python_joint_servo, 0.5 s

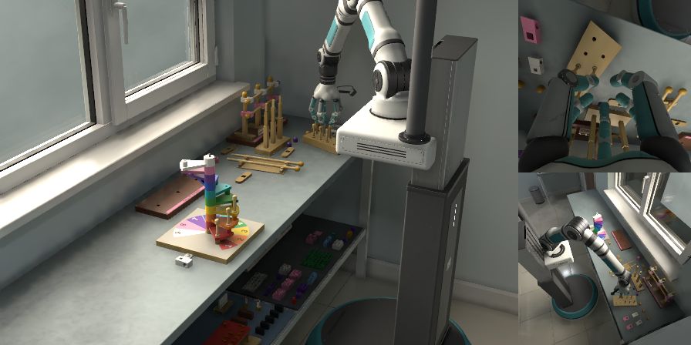R joints 48 47 94 1 39 -100, 446 -416 859, 0 1 -100, 62 79 1, 40, tips 0 -28 146, 26 -9 147, 16 22 147, -16 22 146, -27 -9 147. Torso joints 725. Base. Camera -553 2126 1865, 41 -81 -41, -89 -45 0
arm.servo_j([0.829, 0.822, 1.646, 0.018, 0.679, -1.748])
arm.gripper.move(0.040)
arm.move_thumb(0.000, -0.028, 0.146)
arm.move_index(0.026, -0.009, 0.147)
arm.move_middle(0.016, 0.022, 0.147)
arm.move_ring(-0.016, 0.022, 0.146)
arm.move_little(-0.027, -0.009, 0.147)
torso.move(0.725)
base.move(0.000, 0.000, 0.000)

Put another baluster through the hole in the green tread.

arm.servo_j([0.853, 0.898, 1.558, 0.006, 0.686, -1.794])
arm.move_thumb(0.000, -0.029, 0.146)
arm.move_ring(-0.016, 0.023, 0.146)
arm.move_little(-0.026, -0.009, 0.147)
